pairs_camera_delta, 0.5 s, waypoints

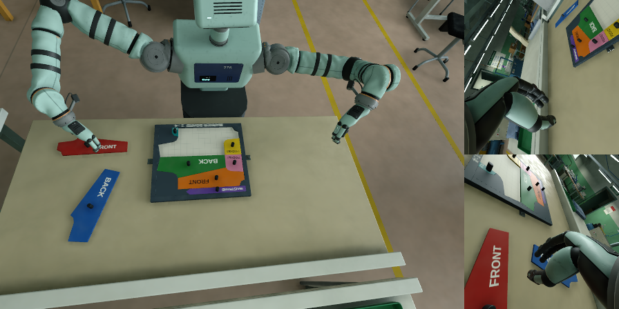R -507 -33 848, -15 53 83, 82 53 -19, 24, tips 13 21 104, 20 58 105, 5 58 105. L 354 -57 768, 1 69 73, 74 -49 45, 24, tips 13 -21 104, 20 -58 106, 6 -58 105. Base. Camera 1692, 11 -47 -88

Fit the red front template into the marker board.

R: position x=-62 y=-21 z=+43 rotation rx=+2.2 ry=+10.9 rz=+15.0 thumb thumb_x=+0 thumb_y=+0 thumb_z=+0 index index_x=+0 index_y=+0 index_z=+0 | L: position x=+0 y=+0 z=+0 grip=+1 thumb thumb_x=+0 thumb_y=+0 thumb_z=+0 index index_x=+0 index_y=+0 index_z=+0 middle middle_x=+0 middle_y=+0 middle_z=+0 | base forward=+0 left=+0 turn_left=+0.0
